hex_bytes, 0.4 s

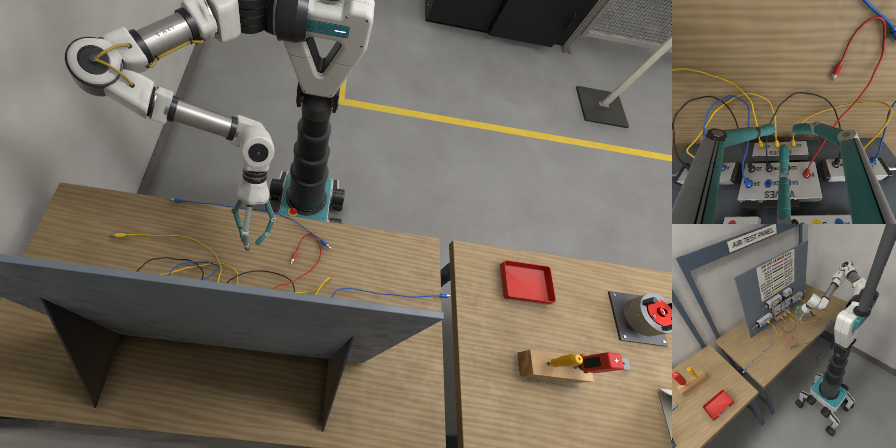R -111 1002 423, -7 86 -50, 79 -26 -56, 30, tips 0 -22 200, 19 11 200, -18 11 199. Base. Camera 1964, 12 89 44, 99 -13 0

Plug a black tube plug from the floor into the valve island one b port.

7AA7A77EC7E381C79ED36800800800800800800800800800800800800
